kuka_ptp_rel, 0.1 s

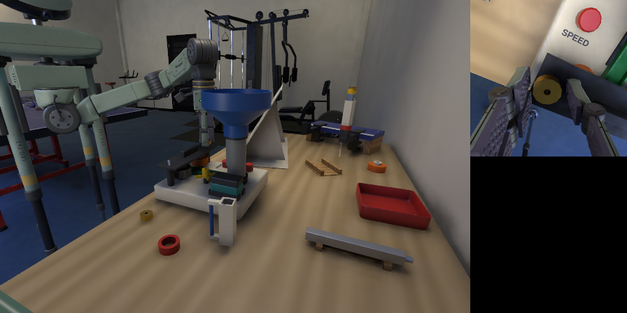R joints -70 107 78 81 75 104 121, 720 256 122, 0 0 -100, 70 -71 0, 36. Torso joints 544. Base. Camera 1266 -189 313, -65 68 -34, 72 69 0

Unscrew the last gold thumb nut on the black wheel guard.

PTP_REL {A1 0.14, A2 -0.64, A3 -0.73, A4 0.06, A5 0.69, A6 0.61, A7 10.43}
